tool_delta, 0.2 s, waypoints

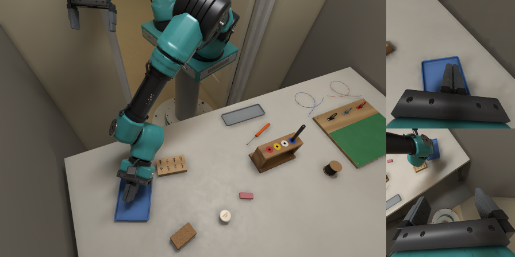R -266 388 611, -1 79 -62, -100 -1 1, 94. L -153 683 208, -26 52 -81, -95 0 31, 1. Camera 739, 5 83 56, 100 -6 0

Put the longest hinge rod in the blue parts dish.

R500500500 L499500501500500500499
